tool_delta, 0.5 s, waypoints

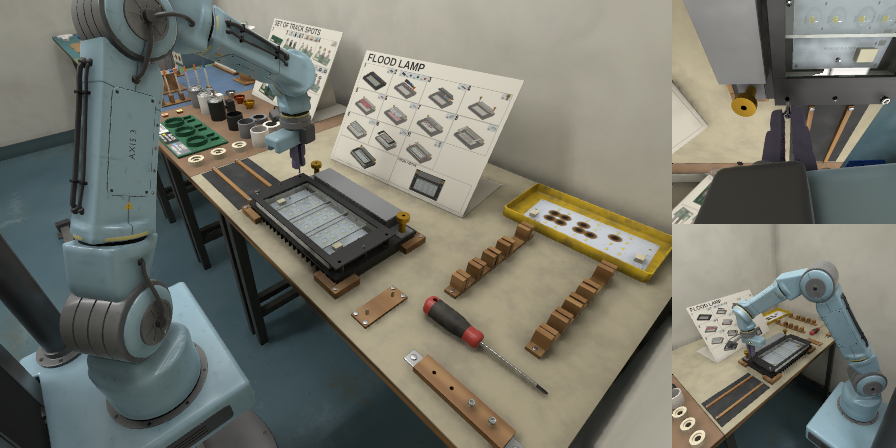R -97 409 777, 0 100 -1, -64 0 -77, 8. Base. Camera 499, -2 61 79, 100 3 0

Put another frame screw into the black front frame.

R501499514500499500492 B500500500
